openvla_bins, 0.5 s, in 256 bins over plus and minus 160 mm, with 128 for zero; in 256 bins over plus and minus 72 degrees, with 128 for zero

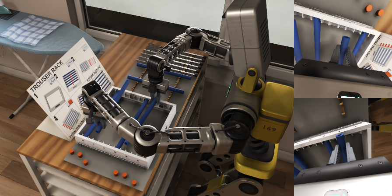R 40 8 1365, 2 73 69, 90 29 -33, 19. L -194 112 1243, 5 67 74, -93 -24 28, 19. Base. Camera 1063, -2 -71 -70

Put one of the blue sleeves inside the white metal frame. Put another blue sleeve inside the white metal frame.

122 140 126 124 123 126 0 119 146 134 128 130 130 0 128 128 128
